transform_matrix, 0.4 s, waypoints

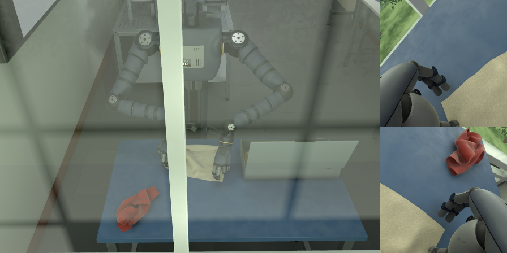R 461 -90 34, -3 1 -100, 91 -41 -3, 47, tips 15 16 124, 24 77 125, 6 78 125, -10 40 66, -22 39 59. L 533 139 35, -3 1 -100, -97 26 3, 47, tips 15 -16 125, 24 -77 125, 6 -77 125, -10 -40 66, -22 -39 59. Base. Camera 1820 89 1272, -80 -5 -60, -5 100 -2
right matrix: 0.410 0.912 -0.032 0.461 0.912 -0.410 0.011 -0.090 -0.003 -0.034 -0.999 0.034; gripper: 0.047; thumb: 0.015 0.016 0.124; index: 0.024 0.077 0.125; middle: 0.006 0.078 0.125; ring: -0.010 0.040 0.066; little: -0.022 0.039 0.059
left matrix: -0.257 -0.966 -0.032 0.533 -0.966 0.257 0.005 0.139 0.003 0.032 -0.999 0.035; gripper: 0.047; thumb: 0.015 -0.016 0.125; index: 0.024 -0.077 0.125; middle: 0.006 -0.077 0.125; ring: -0.010 -0.040 0.066; little: -0.022 -0.039 0.059
base: 0.000 0.000 0.000

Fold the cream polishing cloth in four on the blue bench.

right matrix: 0.410 0.912 -0.028 0.462 0.912 -0.410 0.012 -0.091 0.000 -0.030 -1.000 0.012; index: 0.023 0.078 0.124; middle: 0.007 0.078 0.125; little: -0.021 0.040 0.059
left matrix: -0.236 -0.971 -0.032 0.535 -0.972 0.236 0.004 0.140 0.003 0.032 -0.999 0.013; gripper: 0.046; thumb: 0.015 -0.016 0.124; middle: 0.007 -0.078 0.125; little: -0.021 -0.039 0.059
